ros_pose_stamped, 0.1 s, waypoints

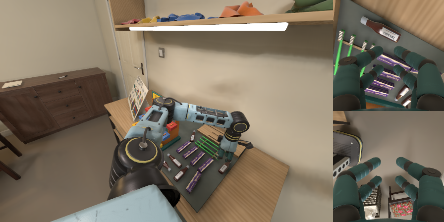R 365 -527 316, 1 -2 -100, 28 -96 2, 24, tips 19 -20 131, 19 20 131, -19 20 131, -19 -20 131. L 478 338 119, -1 0 -100, -69 -72 0, 16, tips 19 16 131, 19 -16 131, -19 -16 131, -19 17 131. Base. Head 70 34. Camera 83 83 647, 28 78 -56, 94 -34 0
right_pose: {position: {x: 0.3647, y: -0.5269, z: 0.3157}, orientation: {x: 0.990, y: 0.139, z: 0.005, w: 0.009}}
right_gripper: {position: 0.0239}
right_thumb: {thumb_x: 0.0187, thumb_y: -0.0200, thumb_z: 0.1307}
right_index: {index_x: 0.0186, index_y: 0.0201, index_z: 0.1312}
right_middle: {middle_x: -0.0186, middle_y: 0.0199, middle_z: 0.1309}
right_ring: {ring_x: -0.0186, ring_y: -0.0203, ring_z: 0.1306}
left_pose: {position: {x: 0.4775, y: 0.3383, z: 0.1188}, orientation: {x: 0.929, y: -0.371, z: -0.004, w: 0.001}}
left_gripper: {position: 0.0163}
left_thumb: {thumb_x: 0.0188, thumb_y: 0.0161, thumb_z: 0.1310}
left_index: {index_x: 0.0186, index_y: -0.0163, index_z: 0.1310}
left_middle: {middle_x: -0.0186, middle_y: -0.0163, middle_z: 0.1307}
left_ring: {ring_x: -0.0186, ring_y: 0.0167, ring_z: 0.1308}
base: {forward: 0.0000, left: 0.0000, turn_left: 0.000}
head: {pan: 1.225, tilt: 0.595}

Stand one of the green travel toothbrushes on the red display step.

right_pose: {position: {x: 0.3648, y: -0.5276, z: 0.3154}, orientation: {x: 0.991, y: 0.135, z: 0.001, w: 0.008}}
right_gripper: {position: 0.0250}
right_index: {index_x: 0.0186, index_y: 0.0202, index_z: 0.1311}
right_ring: {ring_x: -0.0186, ring_y: -0.0219, ring_z: 0.1308}
left_pose: {position: {x: 0.5107, y: 0.4148, z: 0.0964}, orientation: {x: 0.877, y: -0.480, z: 0.000, w: -0.003}}
left_gripper: {position: 0.0168}
left_thumb: {thumb_x: 0.0188, thumb_y: 0.0163, thumb_z: 0.1311}
left_index: {index_x: 0.0186, index_y: -0.0167, index_z: 0.1311}
left_middle: {middle_x: -0.0186, middle_y: -0.0166, middle_z: 0.1308}
left_ring: {ring_x: -0.0186, ring_y: 0.0170, ring_z: 0.1309}
base: {forward: 0.0000, left: -0.0005, turn_left: -0.001}
head: {pan: 1.216, tilt: 0.595}
